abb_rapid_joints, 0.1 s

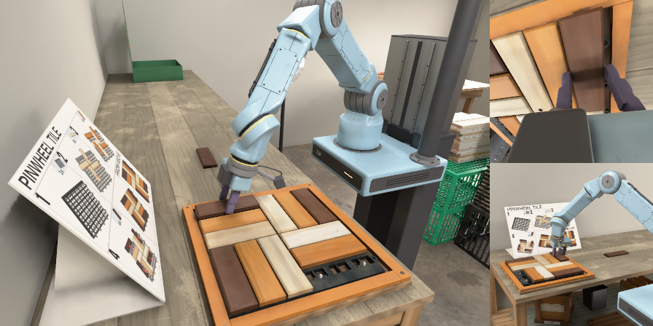R joints -24 48 9 87 -39 38 42, 624 291 913, 31 0 -95, 0 -100 0, 45. Torso joints 539. Base. Camera 777 847 1304, -29 -85 -44, -95 32 0
MoveAbsJ [-24.1,47.8,9.3,87.1,-39.0,38.1,42.4], vmax, fine, tool0;
g_MoveTo 45.2;
Set_torso [538.5];
Set_base [0.0,0.0,0.0];

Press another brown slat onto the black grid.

MoveAbsJ [-23.9,48.0,9.5,87.2,-39.0,37.7,42.2], vmax, fine, tool0;
g_MoveTo 55.4;
